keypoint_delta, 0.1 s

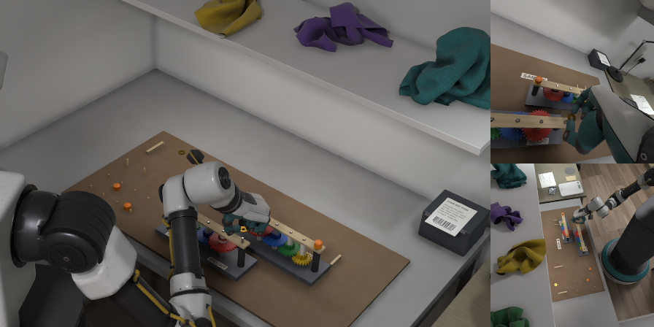R 55 1144 1296, -5 99 11, 89 0 46, 5, tips 18 32 106, 18 60 108, 6 45 63, -10 43 56, -22 42 51. Base. Camera 1263, 3 60 80, 100 -5 0

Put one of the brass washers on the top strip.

R500502497503501501494501496t500502498i500496498m500500500r500499500l501499501 B500500500
